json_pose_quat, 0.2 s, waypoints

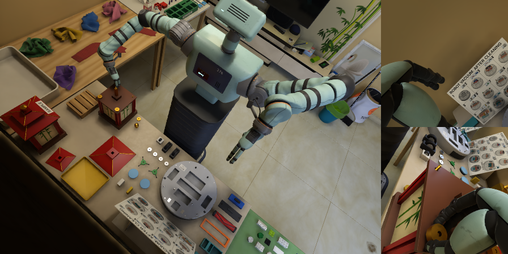R 226 -480 196, -1 0 -100, 41 91 0, 18, tips 12 24 105, 20 54 105, 5 55 106. L 363 292 641, 1 0 -100, -100 -1 -1, 81, tips 13 10 103, 18 -89 104, 3 -90 105. Base. Camera 816 234 1320, -51 -15 -85, -59 77 22
{"right": {"position": [0.226, -0.480, 0.196], "rotation": [0.003, -0.208, -0.978, 0.001], "gripper": 0.018, "thumb": [0.012, 0.024, 0.105], "index": [0.020, 0.054, 0.105], "middle": [0.005, 0.055, 0.106]}, "left": {"position": [0.363, 0.292, 0.641], "rotation": [0.002, -0.709, 0.705, -0.003], "gripper": 0.081, "thumb": [0.013, 0.010, 0.103], "index": [0.018, -0.089, 0.104], "middle": [0.003, -0.090, 0.105]}, "base": [0.000, 0.000, 0.000]}

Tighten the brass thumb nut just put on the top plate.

{"right": {"position": [0.226, -0.480, 0.195], "rotation": [-0.001, -0.415, -0.910, -0.001], "gripper": 0.003, "thumb": [0.014, 0.038, 0.100], "index": [0.019, 0.048, 0.103], "middle": [0.005, 0.046, 0.103]}, "left": {"position": [0.365, 0.292, 0.641], "rotation": [-0.001, -0.707, 0.707, 0.000]}, "base": [0.000, 0.001, 0.000]}
